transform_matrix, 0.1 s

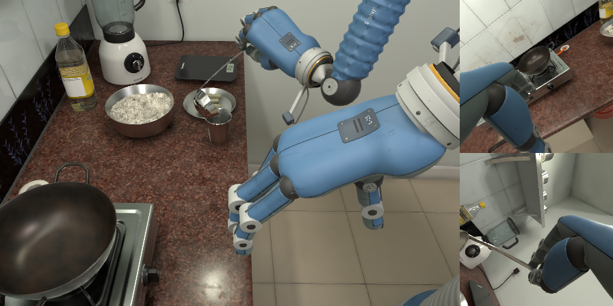R 785 -491 266, 30 -82 -50, 58 -26 77, 0, tips 27 60 197, 38 83 199, 7 84 198, -21 84 192. L 716 104 312, 0 0 -100, -100 0 0, 154, tips 27 17 196, 37 -167 198, 7 -168 200, -22 -169 194. Camera 829 437 749, 0 -73 -69, -100 -1 1
right matrix: 0.758 0.580 0.299 0.785 0.519 -0.257 -0.815 -0.491 -0.396 0.773 -0.496 0.266; gripper: 0.000; thumb: 0.027 0.060 0.197; index: 0.038 0.083 0.199; middle: 0.007 0.084 0.198; ring: -0.021 0.084 0.192
left matrix: 0.000 -1.000 -0.003 0.716 -1.000 0.000 0.002 0.104 -0.002 0.003 -1.000 0.312; gripper: 0.154; thumb: 0.027 0.017 0.196; index: 0.037 -0.167 0.198; middle: 0.007 -0.168 0.200; ring: -0.022 -0.169 0.194

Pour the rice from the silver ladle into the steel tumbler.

right matrix: 0.801 0.502 0.326 0.768 0.534 -0.354 -0.768 -0.504 -0.270 0.789 -0.552 0.243; thumb: 0.028 0.081 0.189; index: 0.037 0.069 0.194; middle: 0.007 0.078 0.195; ring: -0.021 0.082 0.191
left matrix: 0.000 -1.000 -0.001 0.716 -1.000 0.000 0.001 0.105 -0.001 0.001 -1.000 0.312
